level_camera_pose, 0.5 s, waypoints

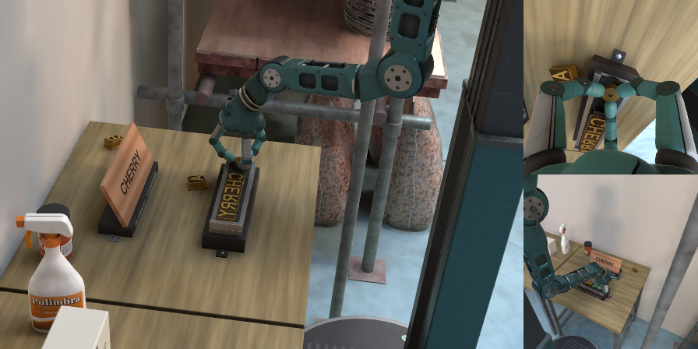R 15 984 1501, 0 100 -1, 96 0 -29, 20, tips 0 -19 136, 16 9 136, -16 9 136. Camera 1791, 4 56 83, 100 -6 0
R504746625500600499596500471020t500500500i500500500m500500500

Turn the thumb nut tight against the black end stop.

R504746625500600500597500475025t500497500i502501500m497501500
